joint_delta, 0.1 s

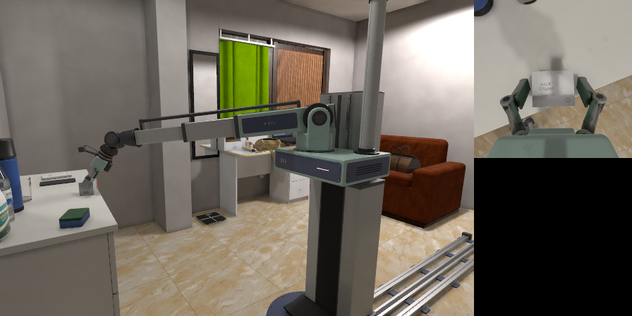R joints 39 83 198 192 14 -51 155, 830 -574 896, 54 -20 -82, -34 -94 0, 84. Torso joints 691. Base. Camera 923 765 1212, -54 -82 -17, -84 55 0

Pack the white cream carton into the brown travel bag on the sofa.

R500500500500500500500479
